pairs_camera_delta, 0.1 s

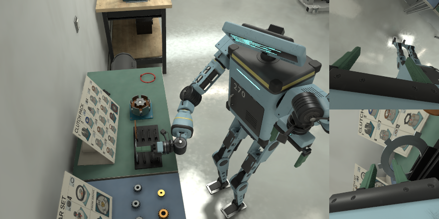R -130 201 1359, -100 8 -5, -3 25 97, 38. L 413 141 935, 1 70 71, -43 -64 63, 110. Base. Camera 1217, -1 -70 -71

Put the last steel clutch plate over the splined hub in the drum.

R: position x=-4 y=+0 z=+0 rotation rx=+0.1 ry=+0.0 rz=-0.1 grip=-26 | L: position x=+0 y=+0 z=+0 | base forward=+0 left=+0 turn_left=+0.0
